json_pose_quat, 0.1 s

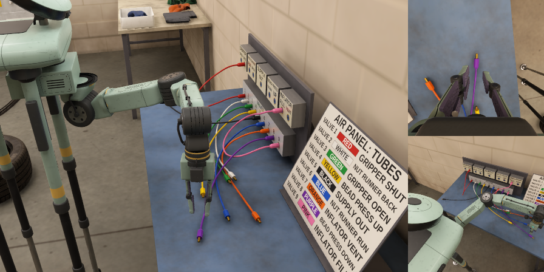R 550 -528 95, -3 -10 -99, -97 24 0, 28. Base. Camera 431 -1401 800, 14 86 -49, 98 -18 -4
{"arm": {"position": [0.550, -0.528, 0.095], "rotation": [0.041, 0.616, -0.786, 0.030], "gripper": 0.028}, "base": [0.000, 0.000, 0.000]}

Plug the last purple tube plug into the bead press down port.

{"arm": {"position": [0.549, -0.529, 0.072], "rotation": [0.042, 0.608, -0.793, 0.030]}}
